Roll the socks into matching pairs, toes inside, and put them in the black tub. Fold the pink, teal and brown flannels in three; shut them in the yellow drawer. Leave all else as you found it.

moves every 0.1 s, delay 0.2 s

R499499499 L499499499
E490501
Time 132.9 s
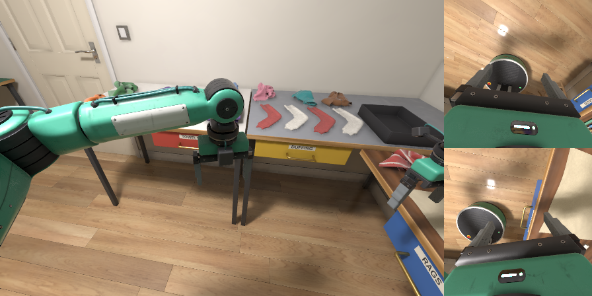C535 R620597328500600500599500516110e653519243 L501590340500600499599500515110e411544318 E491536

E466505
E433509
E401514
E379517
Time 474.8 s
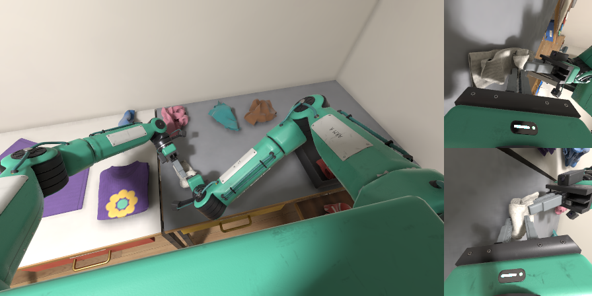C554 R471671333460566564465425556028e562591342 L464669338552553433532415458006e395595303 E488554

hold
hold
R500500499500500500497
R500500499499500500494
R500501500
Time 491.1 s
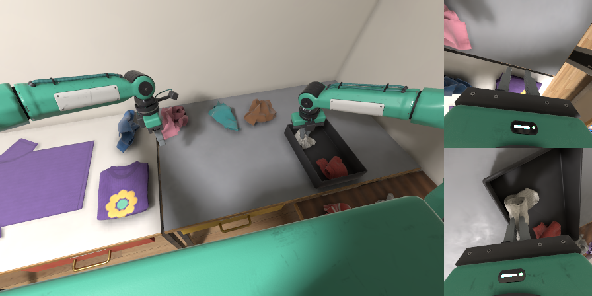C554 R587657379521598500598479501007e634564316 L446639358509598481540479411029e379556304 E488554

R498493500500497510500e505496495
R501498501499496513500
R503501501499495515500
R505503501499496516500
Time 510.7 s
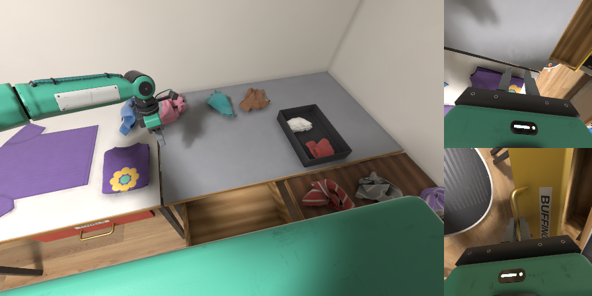C554 R526700257486577562481437575010e607638278 L446639359509598481540479411029e380556304 E488554

hold
R502503493497500500500
R503503489495500500500
R503503486495500499500
R504503486495500499500
R503503486495500500500
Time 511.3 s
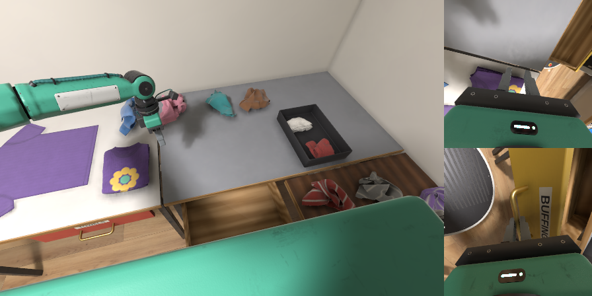C554 R526700256486578561481438576010e607638277 L446639359509598481540479411029e380556304 E488554

R503503487495500500500
R503503487495500500500
R503503487495500499500e500500500
R504504486494500499500
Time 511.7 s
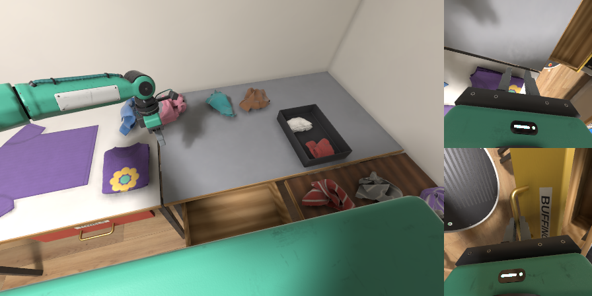C554 R527700252487581557480442579010e607638276 L446639359509598481540479411029e380556304 E488554

R503504486494500499500
R503504487495500500500
R503504488495500500500
R503504490
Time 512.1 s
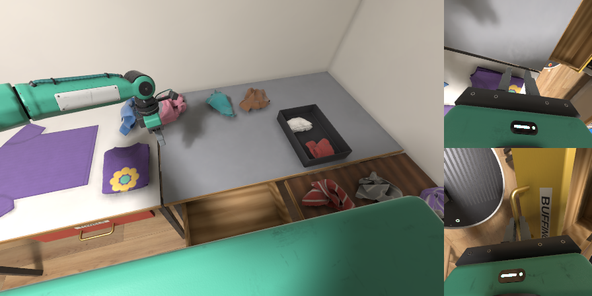C554 R528701248488584552479446582010e608639275 L446639359509598481540479411029e380556304 E488554

hold
hold
hold
R501503496498501500510
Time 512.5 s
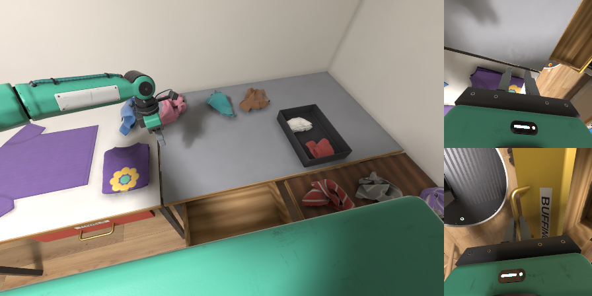C554 R529701246488586550479448583010e608638274 L446639359509598481540479411029e380556304 E488554

R501503497497501500516
hold
R500498500498500500500
R501495499497500499500
R502491498496500499500
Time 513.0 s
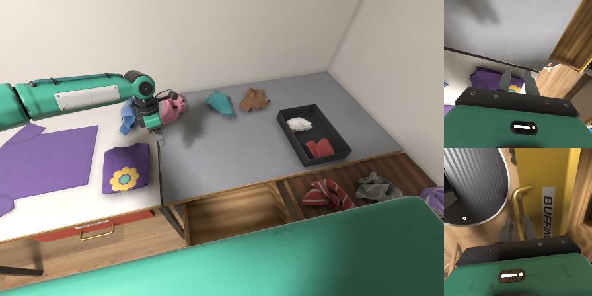C554 R529701246488587548480450584026e608638275 L446639359509598481540479411029e380556305 E488554

R503486497496500499500
R504483497497500499500e505496505
R505481497497500499500e505495505
R505480498497500499500e507495504
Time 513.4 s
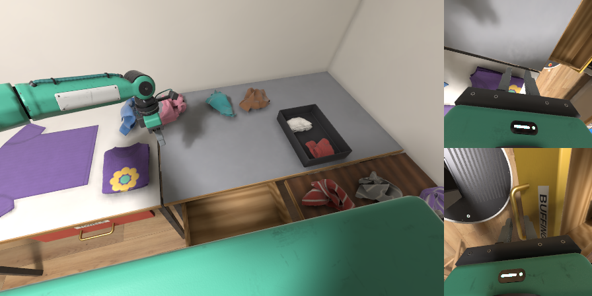C554 R530698245489589543479455587026e610637275 L446639359509598481540479411029e380556304 E488554

R506479499e507495503
R506478501 L500499499500499500500
R506478503e512493496 L500499499502495500500
R506479505e516492491 L500499500503490501500
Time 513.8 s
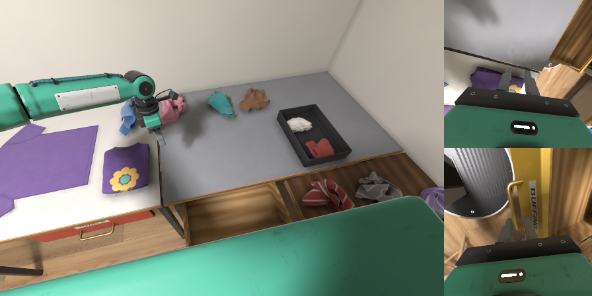C554 R531690245491591540478459589026e612635277 L446639359509598481540479411029e380556305 E488554

R505481506501500501500e513493494 L500498500504488501500
R503485507502500501500e508495499 L500498501504487500500
R500490511505500501500e507496497 L499498503504487500500
R498493516508500502503e507496493 L500498503503488501500
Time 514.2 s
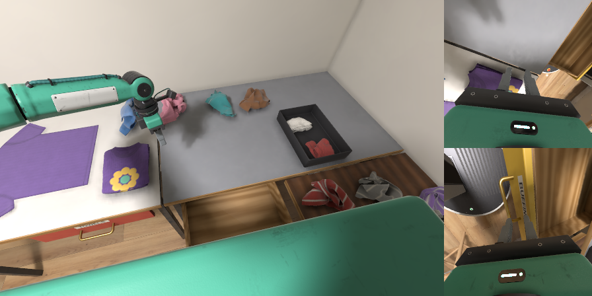C554 R534680247490591540479459588026e618632274 L446638359510599486550483415029e378555303 E488554

R496496522510500502500e505496499 L500497503503488501500
R494496529510500502504e501496508 L500496504504487500500
R492496535510500502500e499496515 L500496506504487500500
R492497537510500503500e499495517 L500497506504488501500
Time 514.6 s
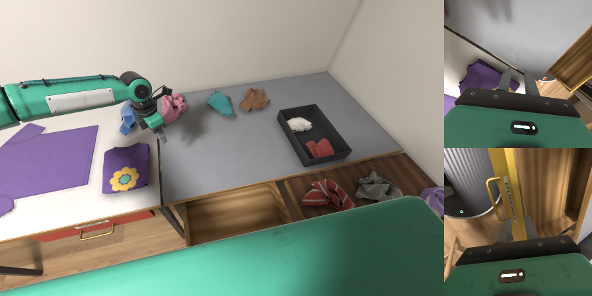C554 R534677254488586549480450584029e621630273 L445638361511599493566487426029e377554302 E488554

R492496538510500503500e499494518 L500496507504488501500
R493495537510500502500e499493517 L500495507504487500500
R494495537506500501500e501491518 L499495508503487500500
R496494537502500501504e504487521 L499495508503488501500
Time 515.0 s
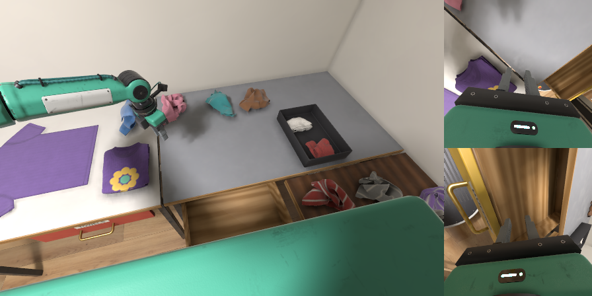C554 R530676270485578561482437576031e620628280 L446636364511599501579492439029e376553302 E488554

R499492540 L499495510504488501500
R502491542 L500494510504487501500
R505491542 L500494510504487501500
R506490543500500500503e512474520 L500493511504488500500
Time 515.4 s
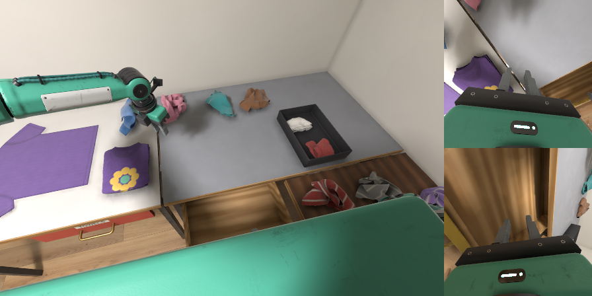C554 R529673287484574565483433572035e622623288 L445635368509599508589496454029e376551302 E488554

R507489543e512473520 L499493512504488500500
R507488542e512473517 L499493513504487501500
R507487539 L499493513504487501500
R507486537500500500504 L499492513504488500500
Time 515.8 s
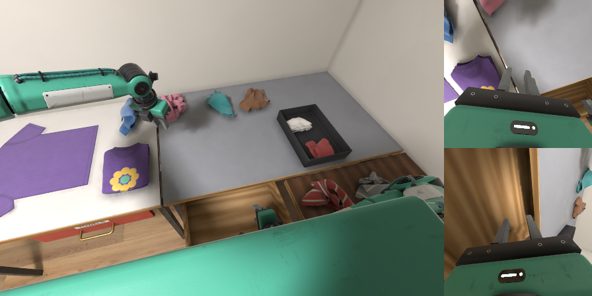C554 R531670306484574565483433572038e627613296 L445632373506599515596498472029e378550303 E488554

R507484535497501498500 L500492513503488500500
R506482533495501496500 L499492514503488501500e511494507
R505479532493501495500e501477519 L499492515504487501500
R505477531493501495500e500475518 L499492516504487501500
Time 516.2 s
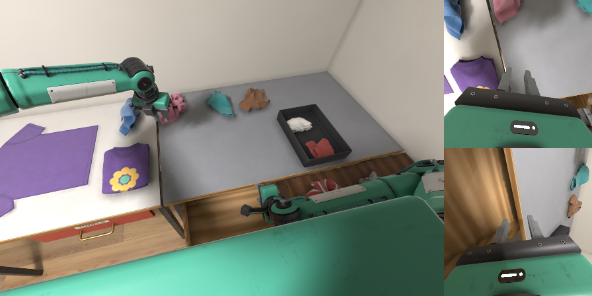C554 R534665320485575564482434573042e632602301 L445630378502598520599500488029e380548305 E488554

R505473531493501495500 L499491516504488500500
R506472529493501495504 L498492516504488500497
R506469528493502495500 L499491516504487501497
R506467527493502495505 L499490517504487501500
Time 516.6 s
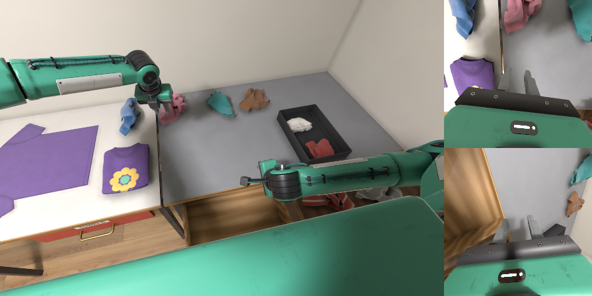C554 R536656335491582557479443579042e632593308 L444627386497597525600502507029e385546307 E488554

R506465527493501495500 L499490518504488501500
R507463526492501495500 L498490518504488501500
R507461525492501495500 L499490518504488500500
R506459523493501495503 L499490518504487500500
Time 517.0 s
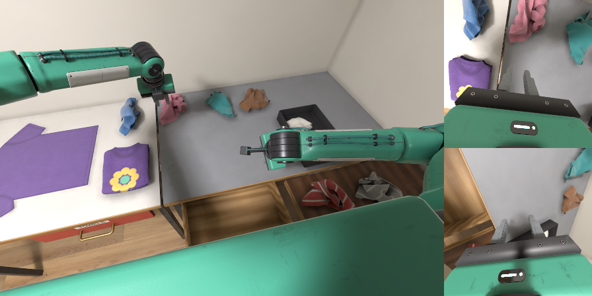C554 R539641349499588547477455586047e632583313 L444623394490595529596502528026e390545310 E488554

R506458522493501495500e491478516 L499490519504487501500
R506459520494501495500 L499490518503488501500
R504474511496501497500 L499493511502493500500
R501490502
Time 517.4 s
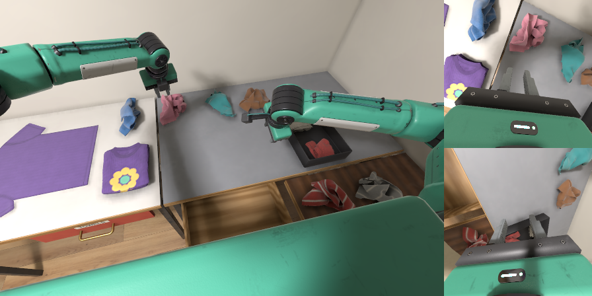C554 R542626359506593538475465590050e630574319 L444620402484594531590500543026e397544314 E488554

L498499498
hold
R499500499
hold
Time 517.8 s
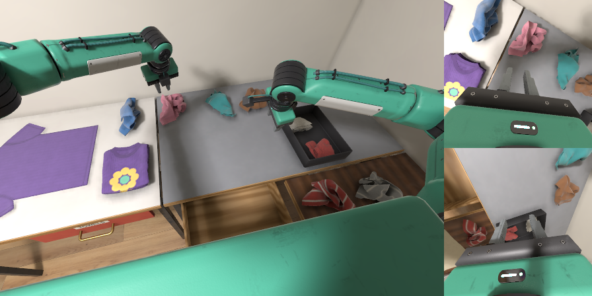C554 R544617363509594533475471592050e628571321 L444617406481593532586500551026e400544315 E488554

R499500500 L499500499
L498500499
hold
hold
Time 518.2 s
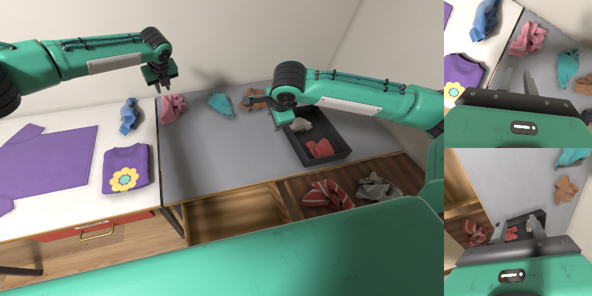C554 R544618363510594533475470592050e628571321 L443618406481593532586500551026e400544315 E488554

hold
R499501499 L499500498
R499506499e498507501 L499505498e503506501
R499512499e498514502 L499512498e504513501
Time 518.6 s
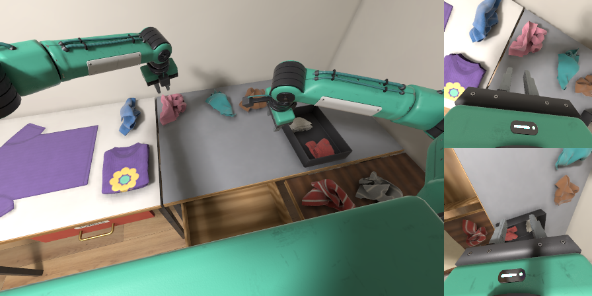C554 R544618363510594533475470592050e628571321 L443618406481593532586500551026e400545315 E488554

R499518499e499521502 L499519499e503521501
R499523499e499524501 L499523499e503526501
R499527499e499526500 L499527499e503529502
R500525498e499524500 L500524498e503526502
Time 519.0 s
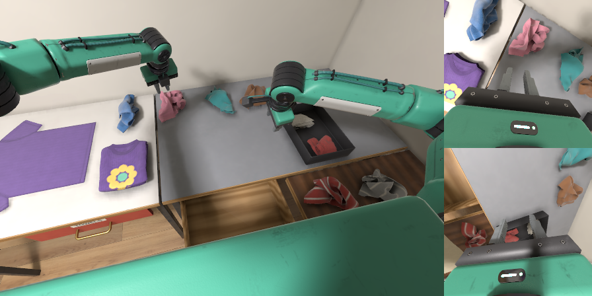C554 R543618364510594533475470592050e628570321 L443618406481593532586500551026e400542315 E488554

R499522498e499523501 L500522498e503525502
R499520498e498523501 L499520498e503524501
R499519499e498522501 L499520499e502524501
R499517499e499519501 L499517499e503521501
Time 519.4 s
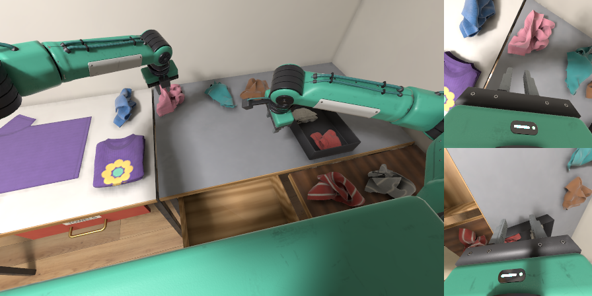C554 R543620363509594533475470592050e628570321 L443619406481593532586500551026e400543315 E488554

R499519499e499520501 L499520499e503523501
R500519499e499521501 L499519498e502523501
R500519499e499522501 L499519498e502523501
R499519499e499522501 L499519499e502523501
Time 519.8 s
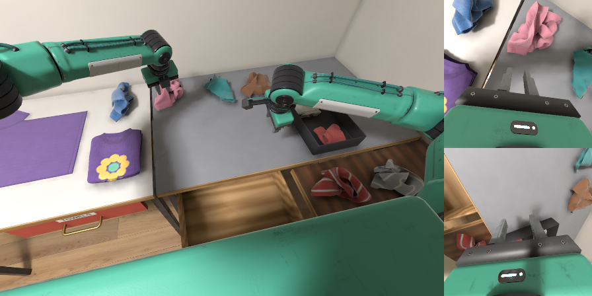C554 R543620364509594533475470592050e628571321 L443620406481593532586500551026e400544315 E488554

R499516499e498520501 L499516499e503521501
R499510499e499515502 L500510499e502516501
hold
hold
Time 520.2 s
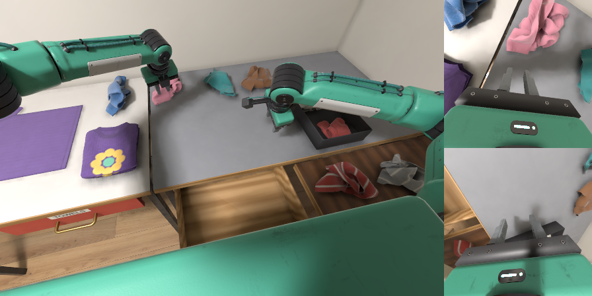C554 R543619364509594533475470592050e628571321 L443619406481593532586500551026e400544315 E488554

hold
R500501498
hold
L499501500
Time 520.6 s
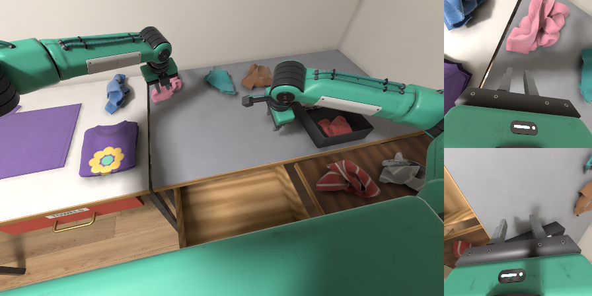C554 R543618364509594533475470592050e628571322 L443617406481593532586500551026e400544315 E488554

R499499499 L497507504
L495512508499500500500
L494515511498500499500
L494515511498500499500
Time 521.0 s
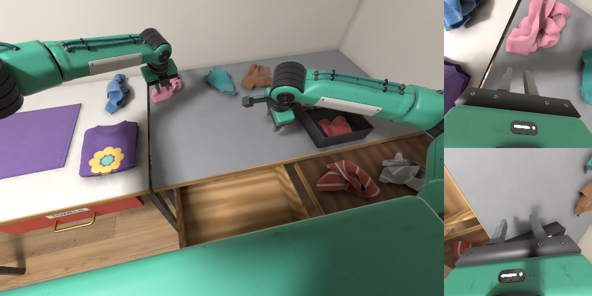C554 R544618364510594533475470592050e628571321 L443619407481593532586500551026e400545315 E488554

L494514511499500499500
L494514510499500499500
L494514510499500499500
L494515511498500499500
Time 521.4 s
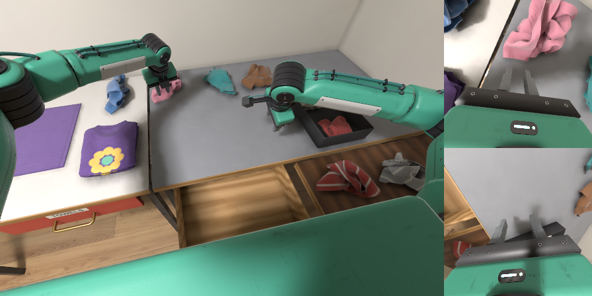C554 R543618364510594533475470592050e628571321 L440625412482594529586500551026e405551317 E488554

L495514511
L495513509499500499500
L497507505
hold
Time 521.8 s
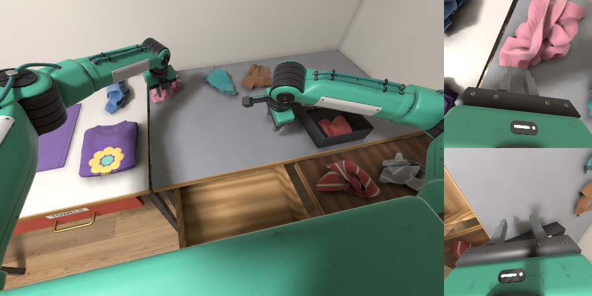C554 R543618363510594533475470592050e628571321 L438633418484595527586500551026e411557319 E488554

hold
L499499498
hold
hold
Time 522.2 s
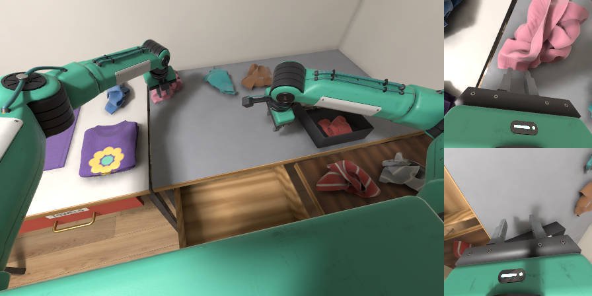C554 R543618363510594533475470592050e628571321 L437634419484595527586500551026e413560320 E488554

L499501500
L497505503
L496508504
L496508504
L497506503
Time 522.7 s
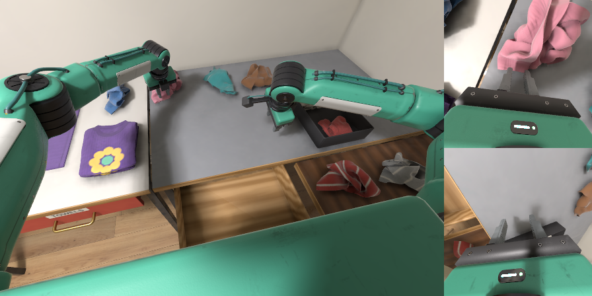C554 R543618364510594533475470592050e628571321 L437635420484595527586500551026e414561320 E488554

L498505501
L499504500
L499503499
L499502498
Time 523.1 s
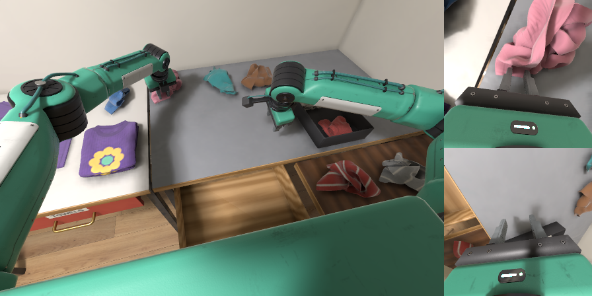C554 R543618363510594533475470592050e628571321 L436639422484595527586500551026e417564320 E488554

L499502498
hold
hold
hold
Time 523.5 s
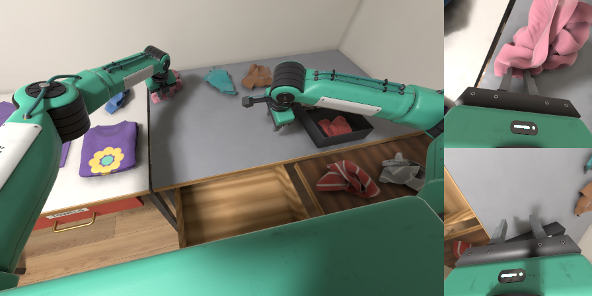C554 R543618363509594533475470592050e628571321 L436640422484595527586500551026e418565321 E488554

L499501498
L499502498500500500495
hold
hold
hold
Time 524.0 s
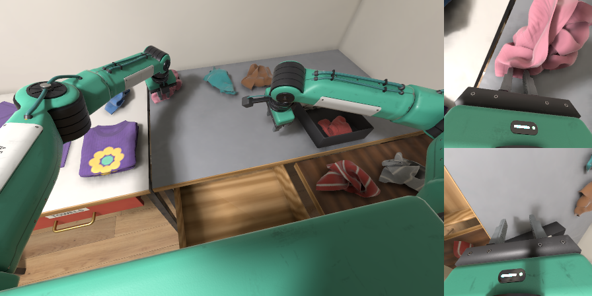C554 R543618364509594533475470592050e628571322 L436640423484595527586500551021e418565321 E488554

L500502498500500499495
hold
hold
L500502498500500500495
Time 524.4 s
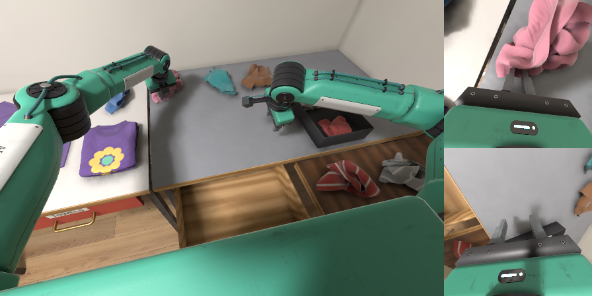C554 R543618364509594533475470592050e628571322 L436640423484595527586500551016e418565321 E488554

hold
hold
L500502498500500500497
L500502498500500500497
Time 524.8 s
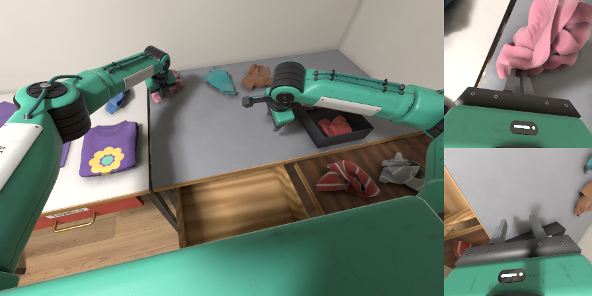C554 R543618364509594533475470592050e628571322 L436640423484595527586500551012e418565321 E488554

hold
L500502499500500499497
hold
L500502498
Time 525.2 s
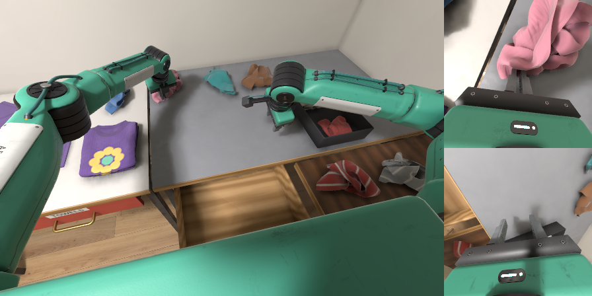C554 R543618364509594533475470592050e628571322 L436640423483595527586501551008e418565321 E488554

L500502498500501500505
L500502498
hold
L500502498500500500497
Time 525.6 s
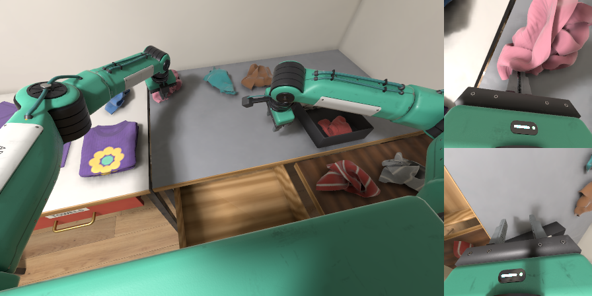C554 R543618364510594533475470592050e628571322 L436640423484595527586500551005e418565321 E488554

hold
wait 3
L500502498500500499505
hold
hold
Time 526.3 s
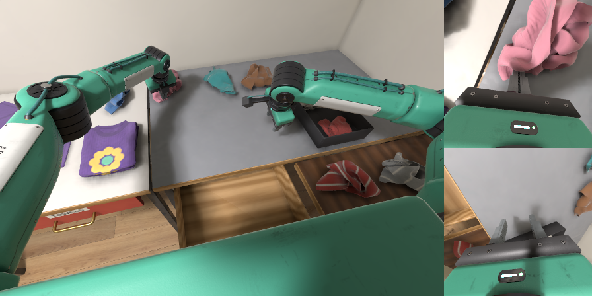C554 R543618364509594533475470592050e628571322 L436640423484595527586501551002e418565321 E488554

hold
hold
L500497496
L501492495
L501488495e498491501
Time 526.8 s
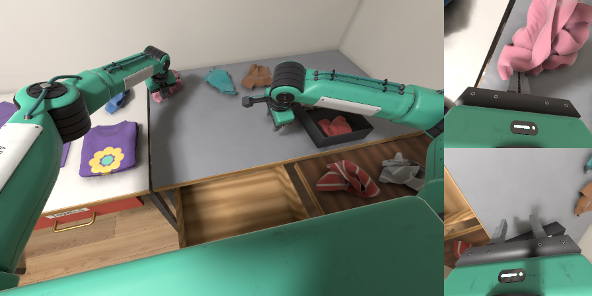C554 R543618364509594533475470592050e628571322 L436640423484595527586500551002e418565321 E488554

L502486494
L502486494
L501487495
L500492496
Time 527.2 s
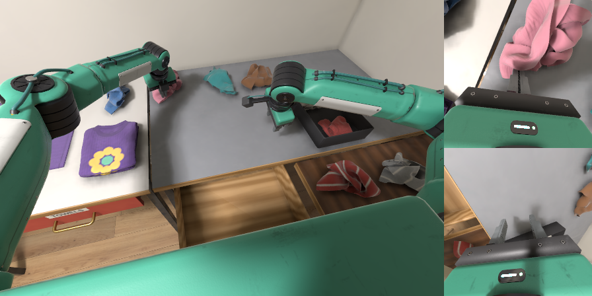C554 R543618363509594533475470592050e628571321 L437635421484595527586500551002e415561320 E488554

hold
L500499499
hold
hold
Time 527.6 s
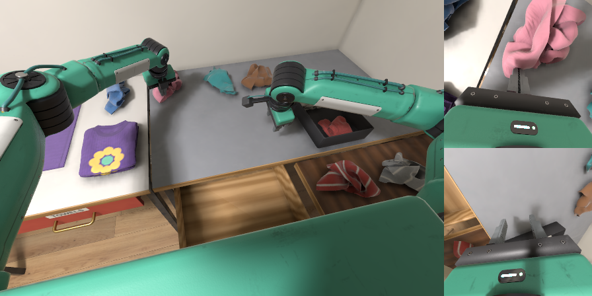C554 R543618364510594533475470592050e628571321 L437633420484595527586500551002e413559320 E488554

hold
hold
hold
L499498498
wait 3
